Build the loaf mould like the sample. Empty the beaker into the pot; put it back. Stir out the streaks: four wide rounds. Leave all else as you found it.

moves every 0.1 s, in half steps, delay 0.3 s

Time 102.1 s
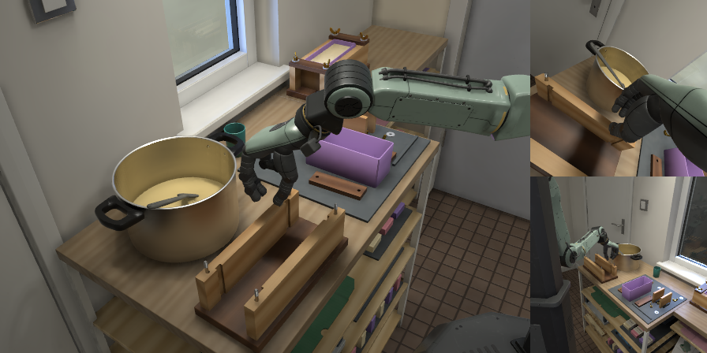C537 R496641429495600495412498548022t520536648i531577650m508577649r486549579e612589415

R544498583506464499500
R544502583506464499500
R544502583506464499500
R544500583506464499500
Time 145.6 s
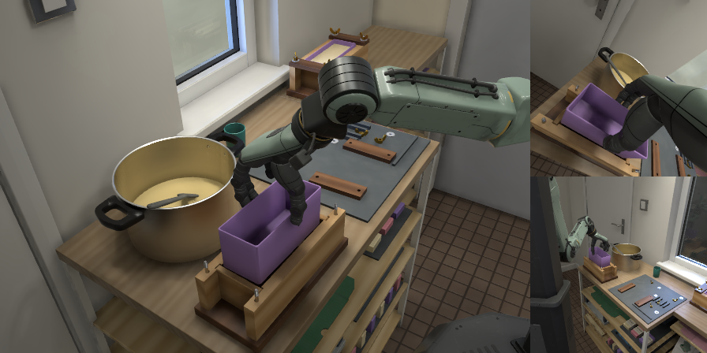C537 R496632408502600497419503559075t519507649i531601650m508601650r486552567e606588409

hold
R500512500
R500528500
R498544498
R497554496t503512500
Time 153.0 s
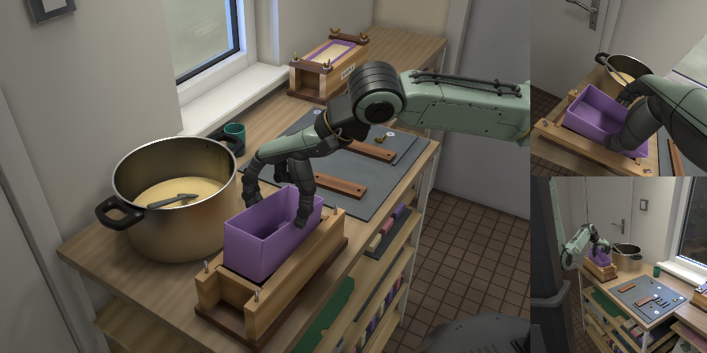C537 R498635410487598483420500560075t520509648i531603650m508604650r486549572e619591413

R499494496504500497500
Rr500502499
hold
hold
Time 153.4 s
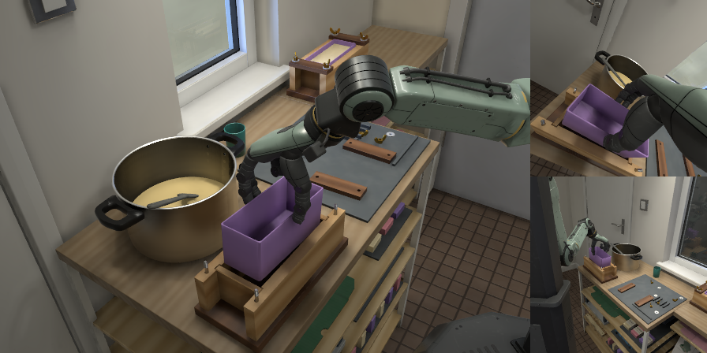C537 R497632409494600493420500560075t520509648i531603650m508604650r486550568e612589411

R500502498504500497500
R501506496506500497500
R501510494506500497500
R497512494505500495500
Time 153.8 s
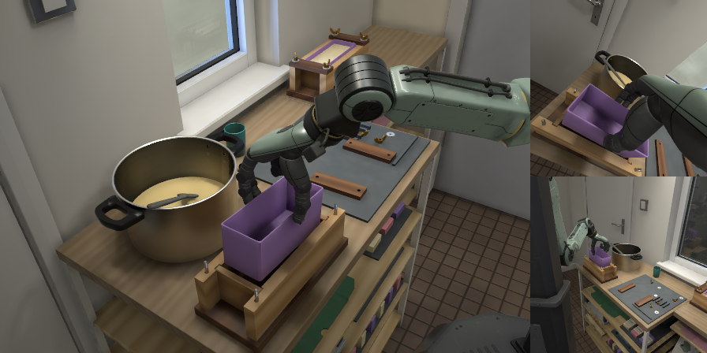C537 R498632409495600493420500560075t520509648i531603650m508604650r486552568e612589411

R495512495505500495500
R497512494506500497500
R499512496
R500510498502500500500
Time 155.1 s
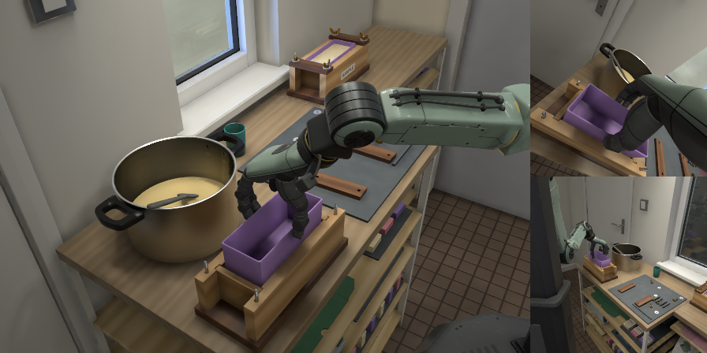C537 R497639407500600500420500560075t520509648i531603650m508604650r486552568e608588409

R500514500500500500500
R500510502
R500504500
hold
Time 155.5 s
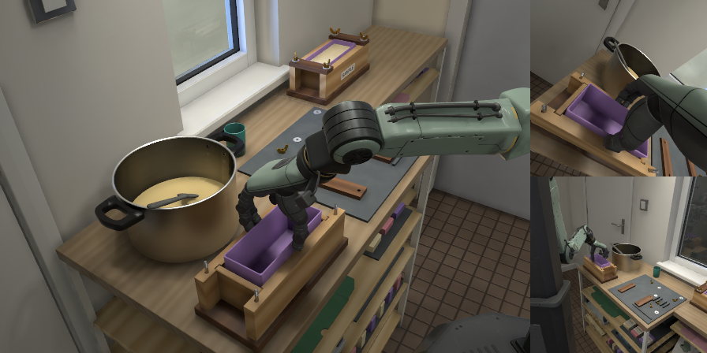C537 R497646407500600500420500559075t520509648i531603650m508604650r486552568e608588409

hold
R500502500t501509500i500495500m500497500
Rt500503500i500498500m500499500
Rt500499500i500501500m500501500
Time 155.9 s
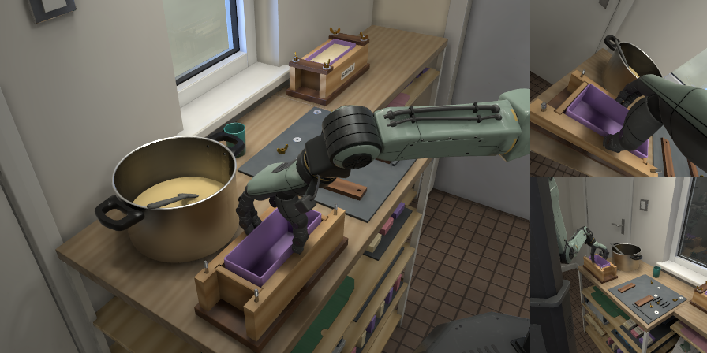C537 R497648407500600500420500559075t520509648i531603650m508603650r486552568e608588409

hold
Ri500501500m500502500
Rt500499500i500501500
Rt500497500i500503500m500505500
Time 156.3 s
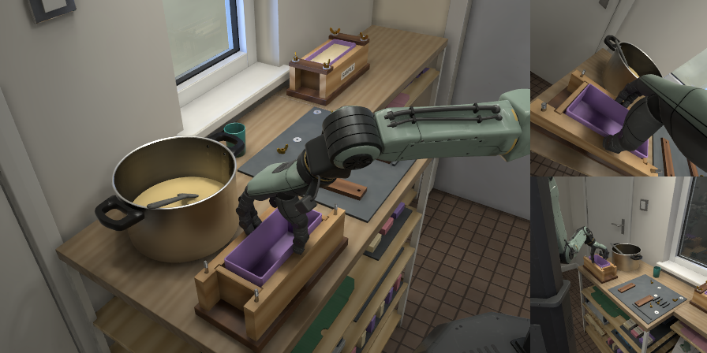C537 R497648407500600500420500559078t520507648i531604650m508604650r486552568e608588409

Rt500495500i500506500m500508500r500498503
Ri500505500m500509500r500497507
Rt500498500m500507501r500497508
Rr500498508
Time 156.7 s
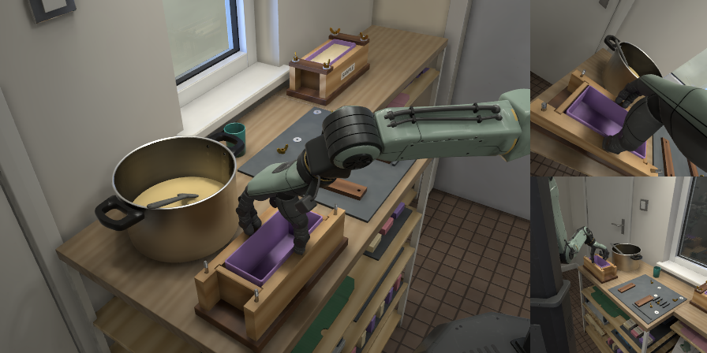C537 R497648407500600500420500559081t520505648i531606650m508606649r486552568e608588409

hold
Rr500500503
Rm500501500r500500502
R500500500
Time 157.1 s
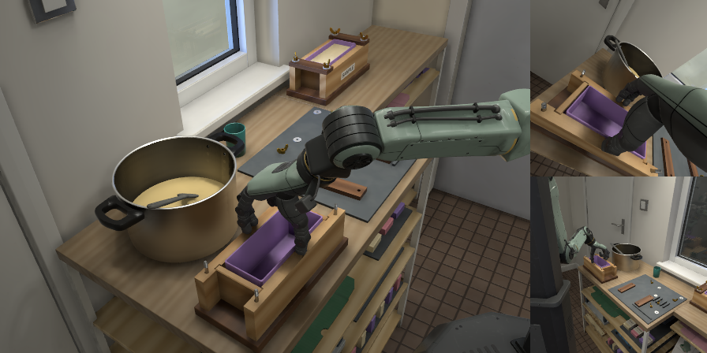C537 R497647407500600500420500559090t520502648i531610650m508613650r486548577e608588409

R500488500
R500478500m500499500
R500472500m500497500
R500472500
R500482500
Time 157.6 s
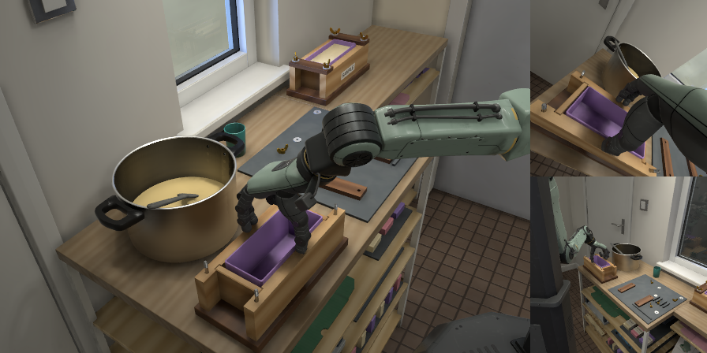C537 R497646407500600500420500559090t520502648i531610650m508613650r486548580e608588409

Rm500499500
hold
hold
Ri499501500m500498500
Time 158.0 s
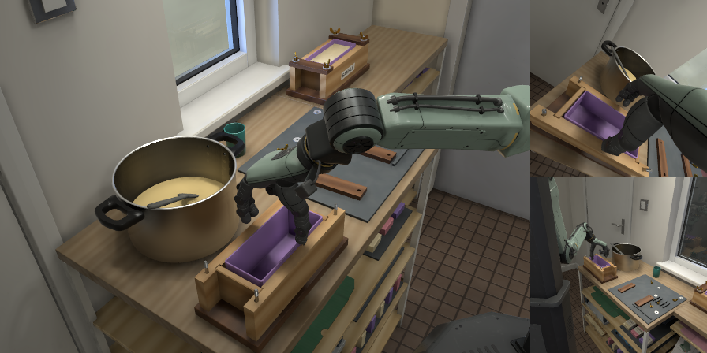C537 R497641407500600500420500559089t520502648i531610650m508610650r486548580e608588409

Rt500497501i497505501m499484496
Rt500491500i493510500m498462480
Rt500488499i493512499m499448454
Rt500488498i493508498m501461448
Ri495505499m502481462
Rm501496484
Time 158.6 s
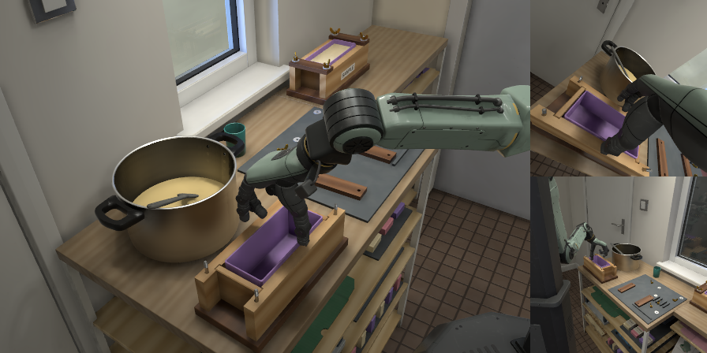C537 R497641407500600500420500559086t520499649i528616650m507592644r486548580e608588409

Rt500499500m500499494
hold
hold
hold
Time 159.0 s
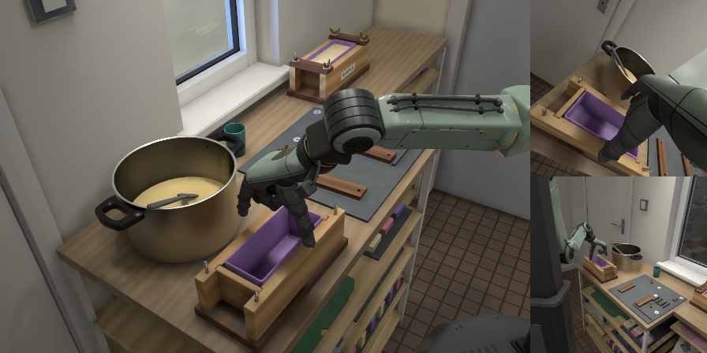C537 R497641407500600500420500559083t520487647i520625648m508553592r486548580e608588409

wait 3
R503498508500496500500t500507501i499492501
R509494517500490500500t500511501i499489501
R516490530500482500500t500513501i500487501
R522488541500474500500t500512500i500489500
R528484550500468500500t500511500i500489500
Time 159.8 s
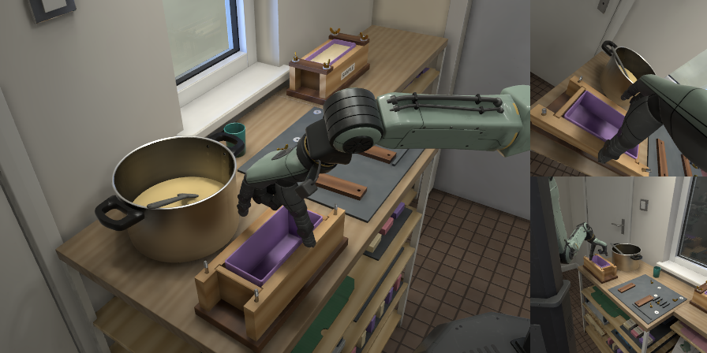C537 R497641407500600500419500558080t520488648i520623649m508552590r486548580e609589409

R528482554500466500500t500510500i500489497
R529484556500466500500t500510495i500489491
R531488555500466500500t500511488i501490486
R531490555500464500500t501510484i502491484
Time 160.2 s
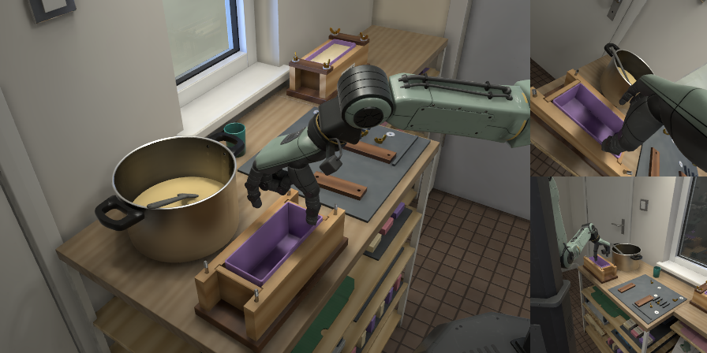C537 R502638416501600500409501542056t520504649i519607650m508552590r486548580e616590413

R531494557500464500500t501505489i501497492
R529498558500464500500t502505491i501498495
R529500558500464500500t501502496
R531500557502466500500t501502497
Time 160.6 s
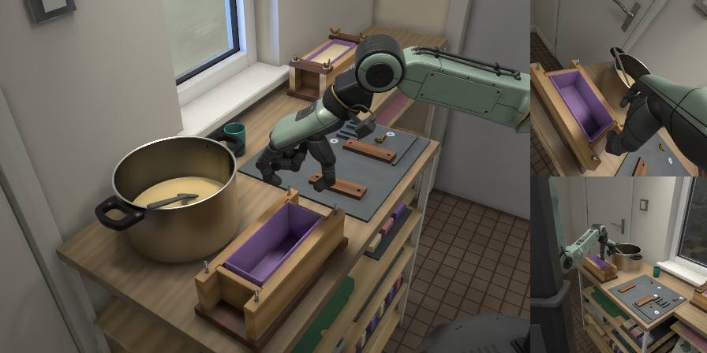C537 R509635428500600500401500517034t520519638i521592636m508552590r486548580e623591415

R531500557502466500500t501500498
R529504556500464498500t500500499
R526508554500464498500
R526520550502464500500
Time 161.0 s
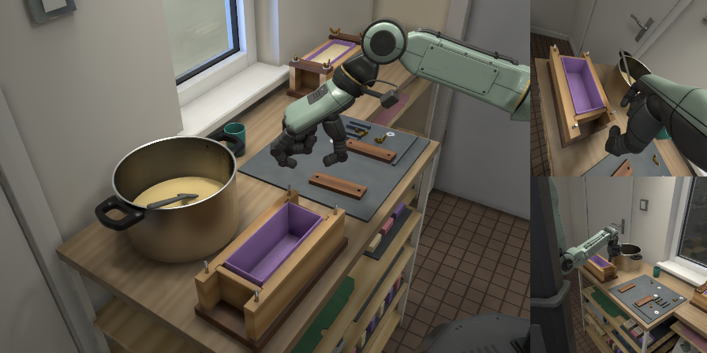C537 R515635441500600500401500490029t522523630i522590631m508552590r486548580e624591418

R525530546502466500500
R524538542500466498500
R521544539500464498500
R519548537500464498500
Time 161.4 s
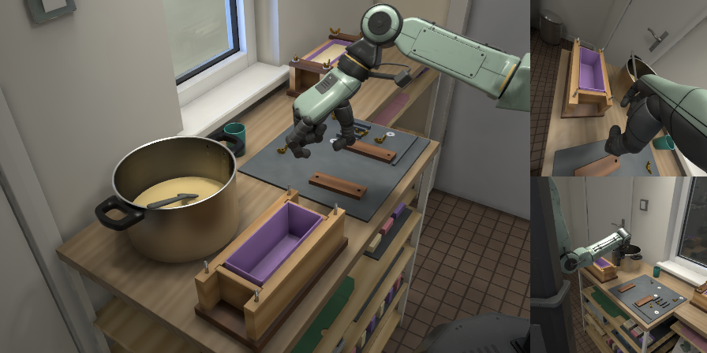C537 R521637452499600500407499463029t522523629i522590631m508552590r486548580e620590423

R519550537502466500500
R519548537502466500500
R521546537500464500500
R519542535500468500500
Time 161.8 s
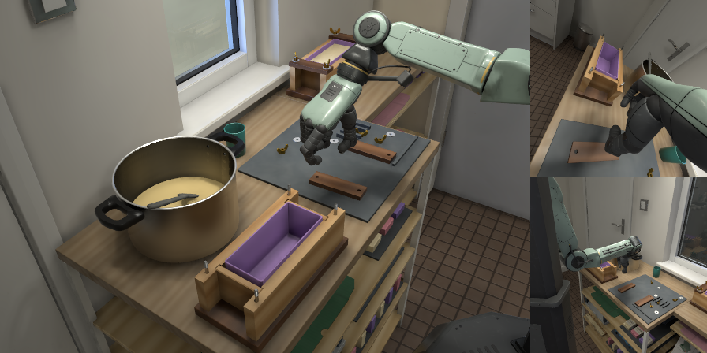C537 R527647461500600499421500439029t522523629i522590631m508552590r486548580e614589430

R513540528502474500500
R508534519502484500500
R506528509502492500500
R503522504502496500500
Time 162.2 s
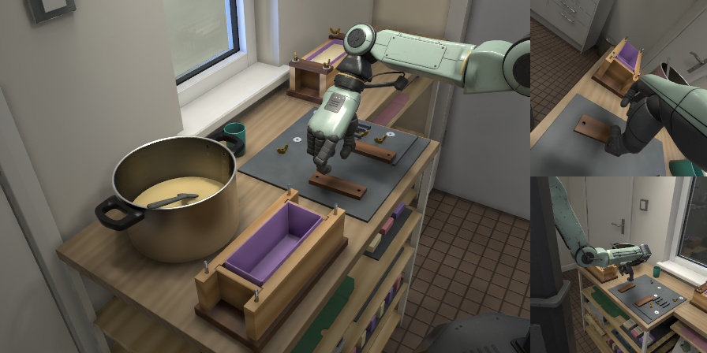C537 R531657469500600499439499421029t522523629i522590631m508552590r486548580e607585439

R502518500500498500500
R500510500
hold
hold
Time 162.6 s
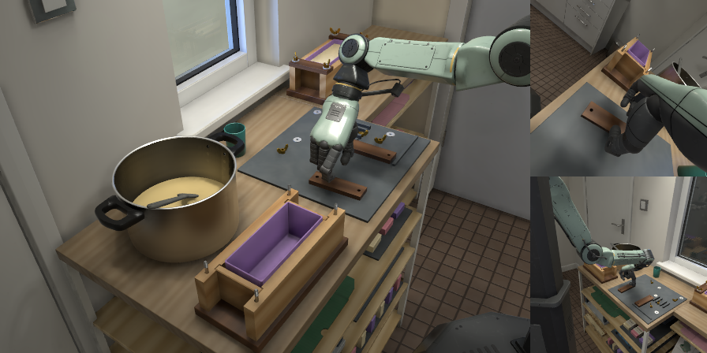C537 R532664472500600500446500416029t522523629i522590631m508552590r486548580e604583443

hold
hold
R500512498
R498526500
R498536500
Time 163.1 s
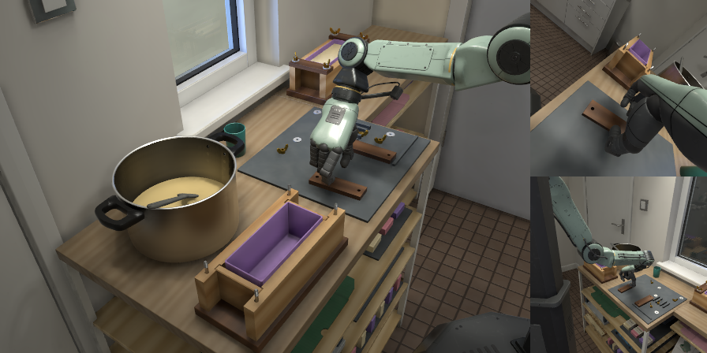C537 R532665472500600500446500416029t522523629i522590631m508552590r486548580e603582444

R498538500
R500530500
R502520500
R500510500
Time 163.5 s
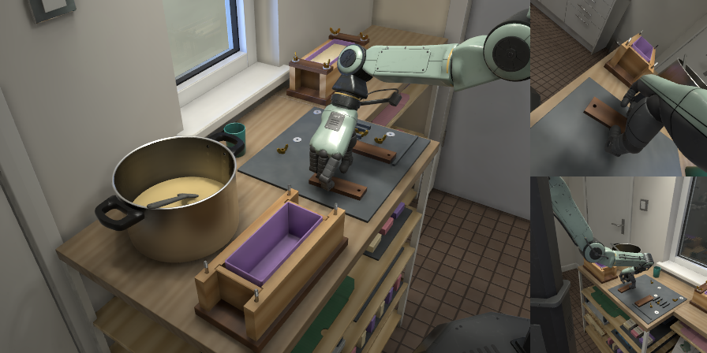C537 R532670472500600500446500416029t522523629i522590631m508552590r486548580e601581445

hold
R500502500
Rt500501500i500499501
Rt500504500i500495501
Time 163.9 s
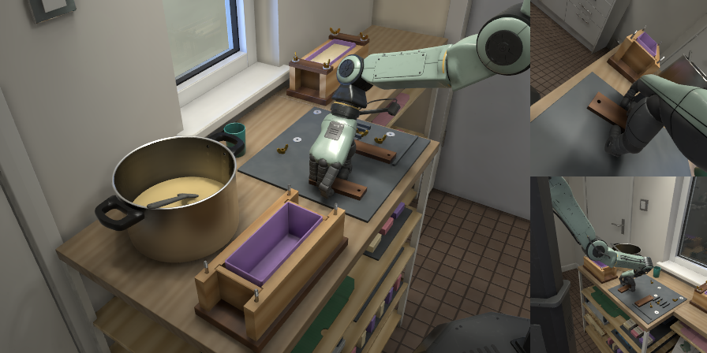C537 R532675472500600499446499416029t522523629i522589630m508552590r486548580e599580447

hold
Rt500504500
Rt500504500i500495500
Ri500495500
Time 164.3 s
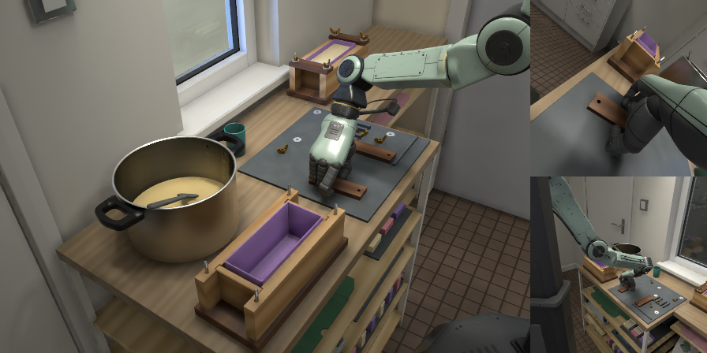C537 R532675472500600499446499416028t522524629i522589630m508552590r486548580e599580447

Rt500503500i500495500
Rt500499499i500499499
Rt501501499i501497499m500500497r500501497
Rt501502499i501496499m500500496r500500496
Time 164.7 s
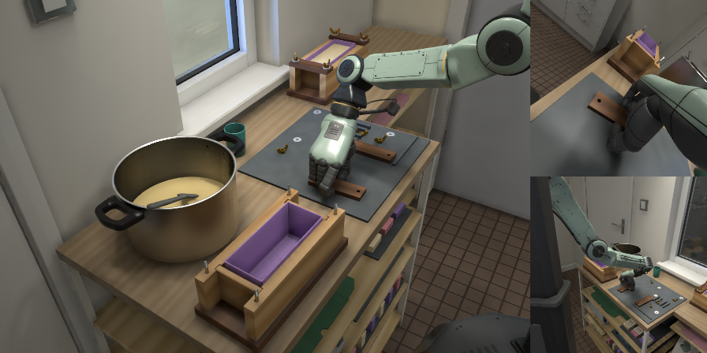C537 R532675472499600499446499416021t522529629i522585631m508552590r486548580e599580447

Rt501504499
Ri500495499m500500496r500500497
Rm500500496r500500497
Rr500500497
Rm500500496r500501497
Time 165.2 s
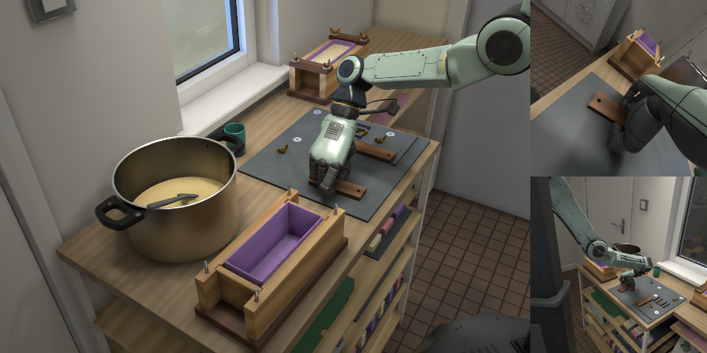C537 R532675472500600500446499416021t523528628i523584630m508553586r486548576e599580447

Rt500504499m500500496r500501497
R500500500
R500488498m500500497r500501497
R497474492
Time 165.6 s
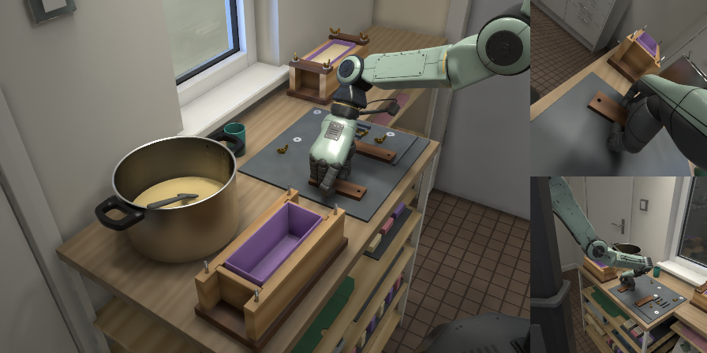C537 R532675472500600500446499416020t523529628i523584630m508553582r486549573e599580447

R485456474m500501498r500501497
R474440456
R467430443
R464426438500502498500
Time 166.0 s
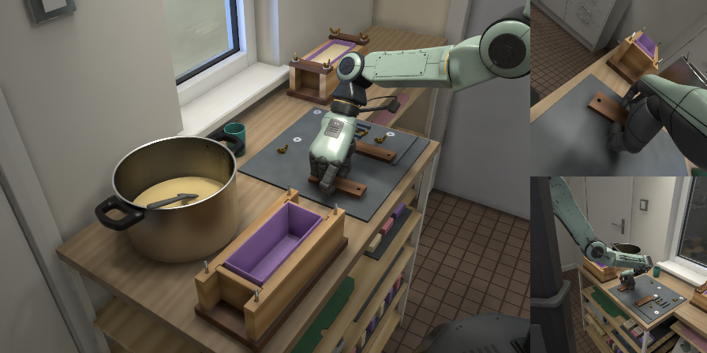C537 R531672471500600500446500416020t523529628i523584630m508553578r486550569e601581446

R462426436
R460426436498502500500
R459432430498502500500
R456442425498502500500
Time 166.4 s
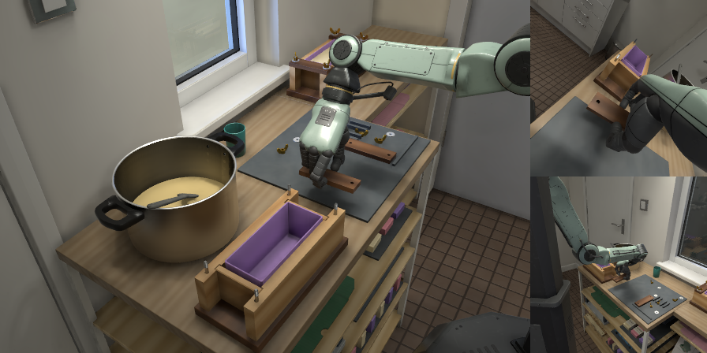C537 R525658460500600501446501416020t523529628i523583630m508554577r486551567e604585437

R452462417498502500500
R449480414
R447492410498502500500
R444498409
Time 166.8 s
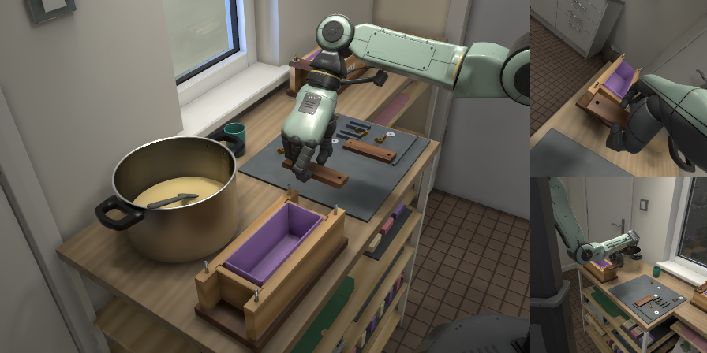C537 R515643445500600501444501417020t523529628i523583630m508554577r486551567e603585431

R444502409498502502500
R447500410
R447500410500502502500
R447500410
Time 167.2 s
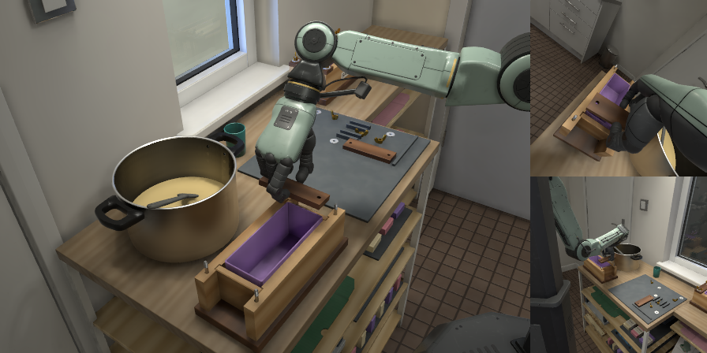C537 R504640425501600500444501417020t523529628i523583630m508554577r486551567e598584426

R444500409498502500500
R447500410498504500500
R450500418
R456502429
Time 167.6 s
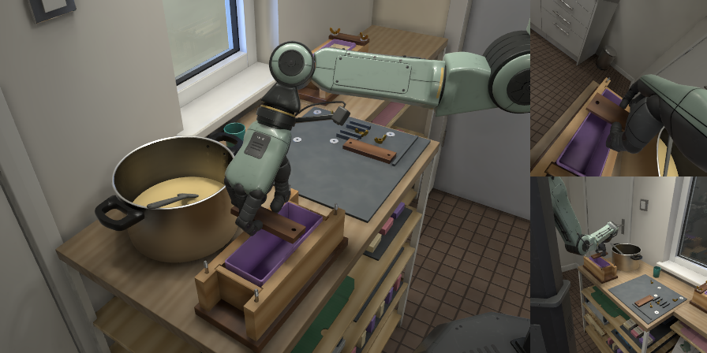C537 R492640405501600501443501418020t523529628i523583630m508554577r486551567e590581420

R469508451
R482516471
R494520489
R497518496
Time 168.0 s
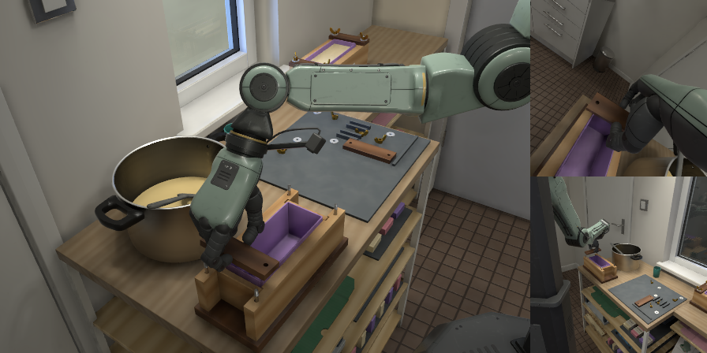C537 R481640387502600500441501419020t523529629i523583630m508554577r486551567e579576414

R500512500
hold
hold
hold
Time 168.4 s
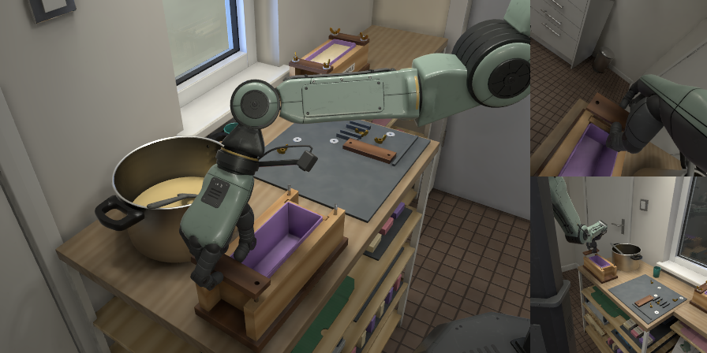C537 R478644383501600500441501419020t523529629i523583630m508554577r486551567e576574412

hold
R500500500500502500500
R498500500502502498500
R498502500503502495500
R498502500506502491500
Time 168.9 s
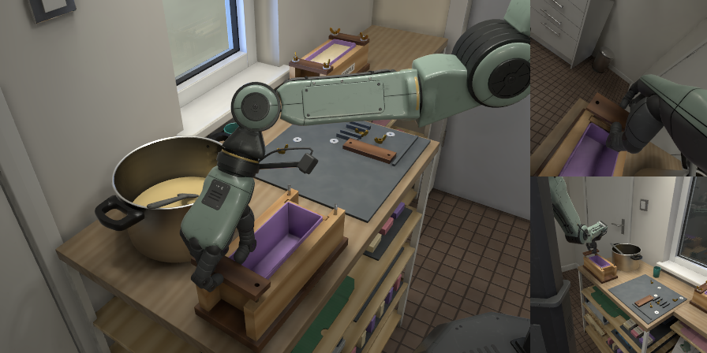C537 R478645383501600500441500419020t523529629i523583630m508554577r486551567e577574412

R498500498506502491500
R496498499505502493500
R500502500
R500502500
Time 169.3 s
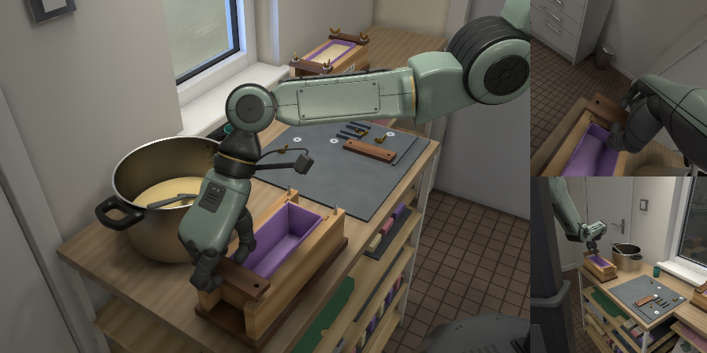C537 R478645383506600503440506420020t522529629i523583630m508554577r486551567e574573412

R500506500
R500508500
R500508500
R500508500
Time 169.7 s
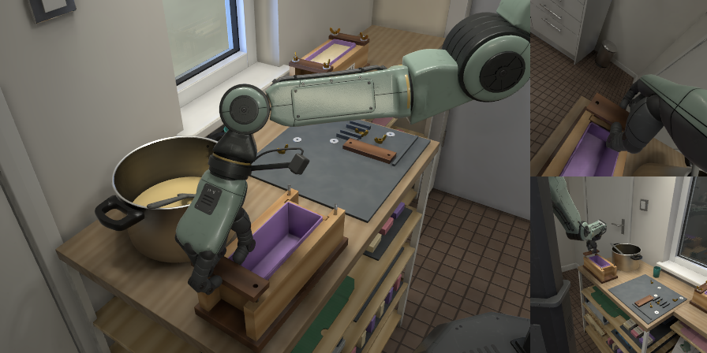C537 R478646383508600505439508421020t522529629i523583630m508554577r486551567e572571411

R500510500
R500510500
R500510500
R500510500
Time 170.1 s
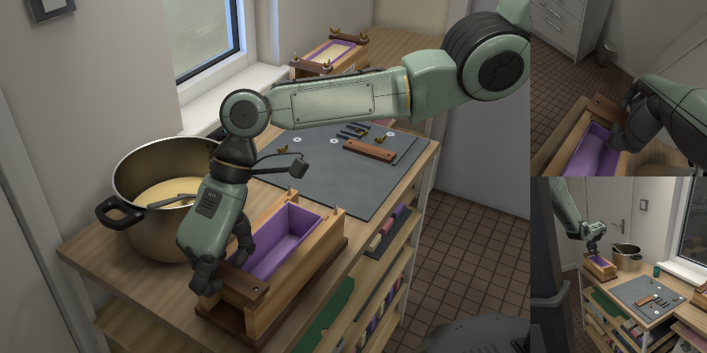C537 R478648383508600505439508421020t522529629i523583630m508554577r486551567e572571411

R500508500
hold
hold
R500500500
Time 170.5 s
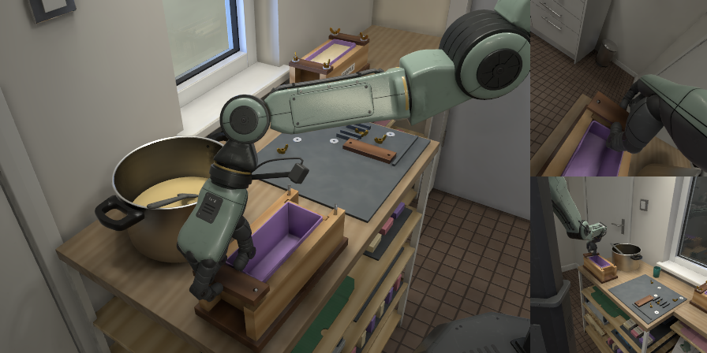C537 R478650383508600504439508421020t522529628i523583630m508554577r486551567e571570411

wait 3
Rt500502499i501497499r500501500
R500502500t500501500i500499500r500501500
R500504498t500499500i500501500r500499500
Rr500499500
Rt500498500i500502500
Rt500498500
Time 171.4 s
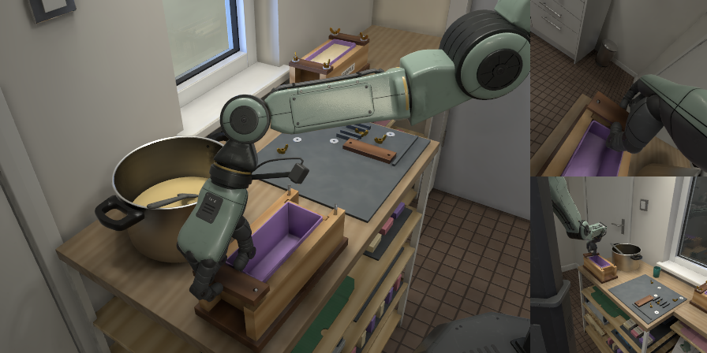C537 R478650383508600505439508421020t522529628i523583630m508554577r486551567e571570411

Rt500495501i500504500
Ri499503500
Rm500500501r500500501
Rt500499500m500499506r500499506
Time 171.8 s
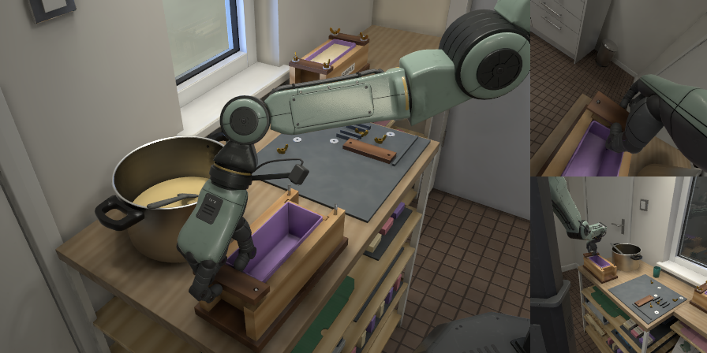C537 R478650383508600505439508421023t522527628i523585630m508554577r486550567e571570411

Ri500501500m500500507
Rt500501499m500500507r500499507
Rm500500507r500499507
Rm500499506
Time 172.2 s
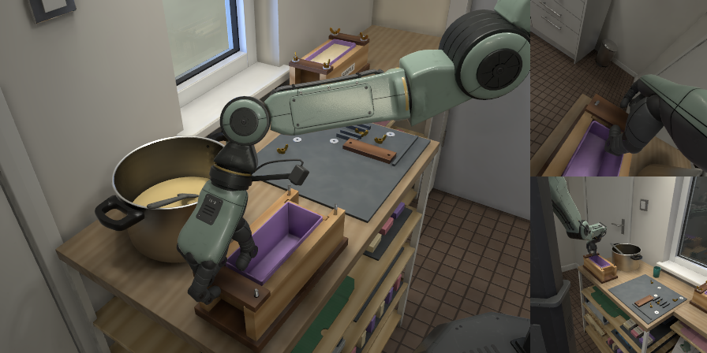C537 R478650383508600505439508421028t522523629i522588630m508553578r486550569e571570411

R500494502
R500482502
R505472505t500499500i500501500r500500501
R516466519
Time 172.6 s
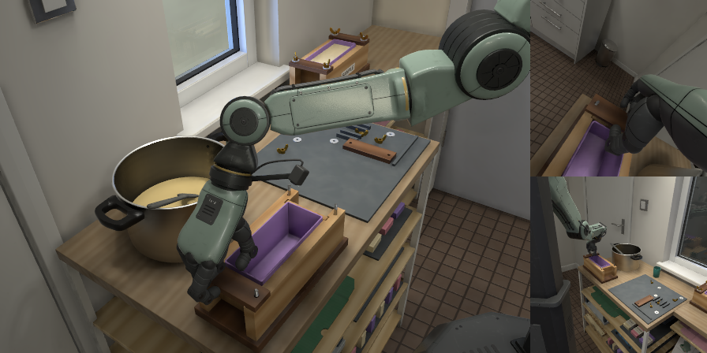C537 R478650383508600505439508421028t522524628i522589630m508553588r486548578e571570411

R528462540
R542464561
R552472574498498500500
R558484583
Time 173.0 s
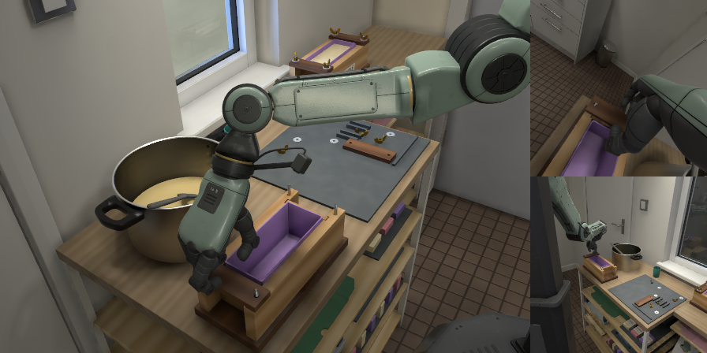C537 R479645385508600505439508421028t522523628i522589630m508552589r486548580e574573412

R558494585500500500500
R558500585500500500500
R558502585
R559502587500498500500
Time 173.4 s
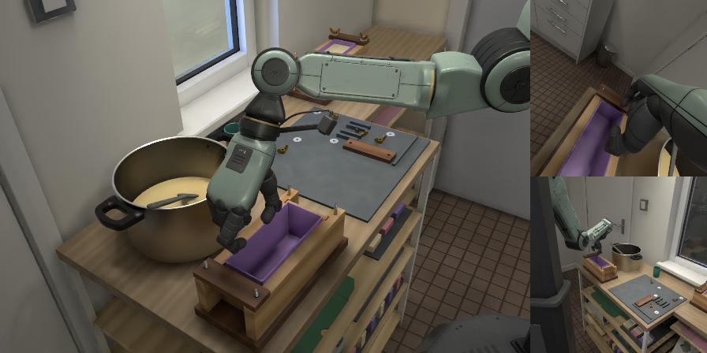C537 R490638400506600504440507420029t522523628i522590630m508552589r486548580e586580418

R561502586
R561500586500500500500
R558500585498500500500
R558502585
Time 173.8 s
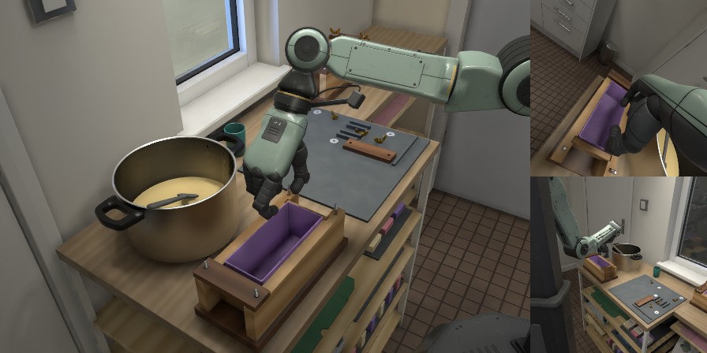C537 R503638418505600503440506420029t522523628i522590630m508552589r486548580e598585423

R559502587
R561502586500498500500
R559502587
R558504585
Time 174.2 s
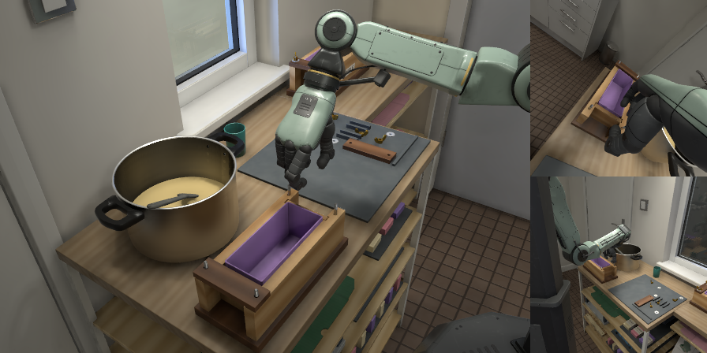C537 R516638437504600502440504420029t522523628i522590630m508552589r486548580e606587427

R558510585500500500500
R558518585
R558524583500498500500
R556532583
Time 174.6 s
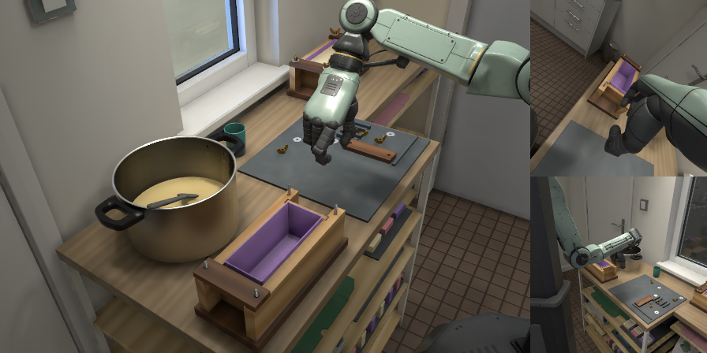C537 R529639455503600501441503420029t522523628i522590630m508552589r486548580e611588431

R554538582
R553544578500500500500
R553546578
R553546578500498502500
